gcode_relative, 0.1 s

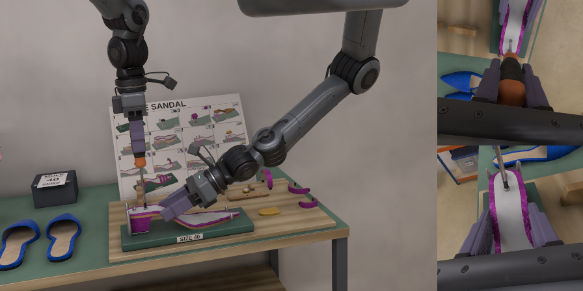R 411 41 78, 55 70 -45, 79 -61 0, 50. L 443 76 242, 0 0 -100, -81 59 0, 30. Base. Camera -415 716 504, 67 -70 -25, -74 -67 -7

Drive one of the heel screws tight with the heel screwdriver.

T1 G91 G1 X0.0 Y0.0 Z0.0 A0.0 B0.0 C0.0 S46.9
T2 G91 G1 X0.0 Y0.0 Z4.0 A0.0 B0.0 C4.5 S24.7
